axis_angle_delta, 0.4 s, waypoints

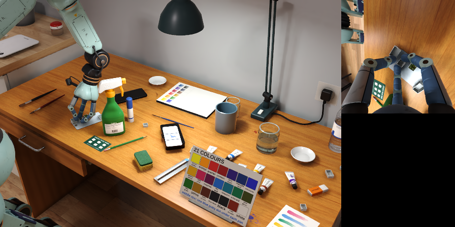R 339 -84 770, -38 15 -91, 84 -34 -41, 16, tips 0 -13 145, 16 7 146, -16 7 146. Base. Camera -486 -1078 1615, 68 47 -56, 56 -83 -1

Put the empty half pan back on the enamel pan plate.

position: -0.1 0.0 0.1; gripper: 2.0; thumb: 0.0 -0.6 0.2; index: 0.1 0.3 0.1; middle: -0.1 0.3 0.1
base: 0.0 0.0 0.0
